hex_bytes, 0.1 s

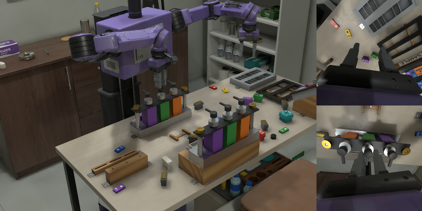R -23 717 1537, 0 100 0, -60 0 -80, 24. L 415 725 1867, 0 100 0, 98 0 -18, 50. Base. Camera 926, -2 47 88, 100 5 0

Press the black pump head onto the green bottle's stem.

8A28C17DA8018009AF7A7800800800800800800779800800800
